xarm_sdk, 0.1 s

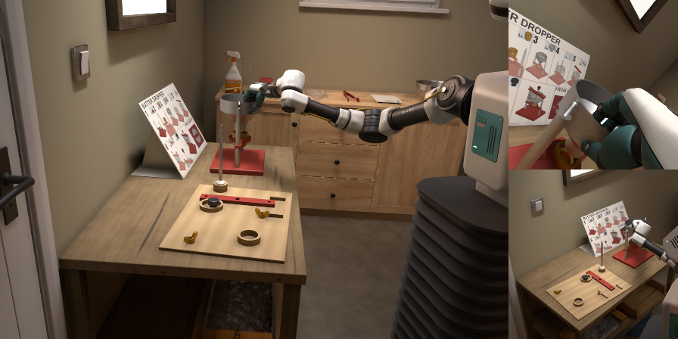R 510 -687 236, 25 -39 -88, 43 -77 47, 0, tips 16 41 123, 24 58 125, 4 52 124, -12 52 121, -26 62 109. Base. Camera 838 821 595, -21 -91 -36, -98 21 5
arm.set_servo_cartesian([509.9, -686.9, 235.8, 152.2, -1.6, 30.1])
arm.set_gripper_position(0)
arm.move_thumb(16.4, 41.0, 123.4)
arm.move_index(23.5, 58.0, 124.6)
arm.move_middle(3.8, 51.9, 124.3)
arm.move_ring(-12.1, 52.2, 121.2)
arm.move_little(-26.4, 61.9, 109.2)
base.move(0.0, 0.0, 0.0)

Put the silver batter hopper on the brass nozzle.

arm.set_servo_cartesian([510.0, -686.5, 236.7, 151.6, -1.4, 30.2])
arm.move_thumb(12.7, 73.8, 105.0)
arm.move_index(20.4, 40.0, 116.6)
arm.move_middle(4.7, 43.5, 119.5)
arm.move_ring(-11.6, 47.1, 118.9)
arm.move_little(-26.9, 60.2, 108.7)
